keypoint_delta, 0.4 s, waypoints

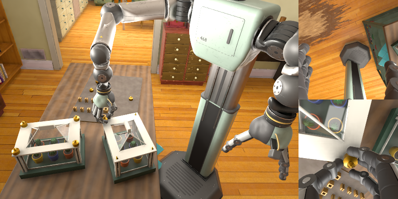R -159 679 721, -2 100 -2, -81 -3 -58, 24, tips 0 -17 144, 23 7 143, 0 24 148, -23 7 143. L 321 470 365, 1 100 0, -91 0 41, 126, tips 0 76 145, 23 -74 147, 0 -74 147, -23 -74 147. Base. Camera 847, 4 61 79, 100 -6 0

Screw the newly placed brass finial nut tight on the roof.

R497499499516499510490500491t500489500i500517503m500506500r500517503 L500500500 B500500500
